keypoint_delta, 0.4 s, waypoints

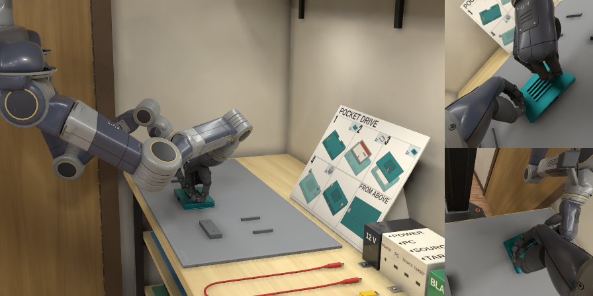R -63 535 1571, 0 100 -1, -78 1 62, 6, tips 15 33 124, 23 54 125, 6 54 125, -10 40 64, -21 39 58. L -98 535 1687, -1 100 0, -100 -1 -4, 5, tips 16 -37 124, 24 -57 125, 6 -58 125, -10 -40 60, -21 -40 54. Base. Camera 575, 0 25 97, 100 0 0

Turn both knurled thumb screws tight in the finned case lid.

R501502501479499496521499503t502512496i499494498m500493497r500500496l501500496 L500501500513501517488501483t501487495i498507498m500505498r500499497l500499497 B500500500
